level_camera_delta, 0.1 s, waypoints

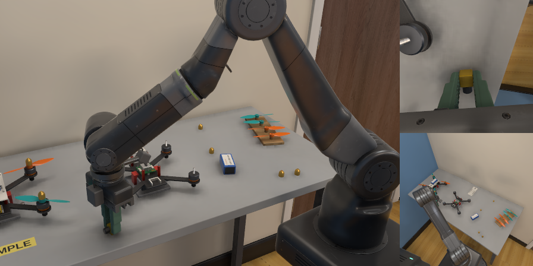R -176 603 741, 0 100 0, 70 0 -71, 18. Camera 624, 1 45 89, 100 -3 0

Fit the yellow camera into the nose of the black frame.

R500491500500500500482
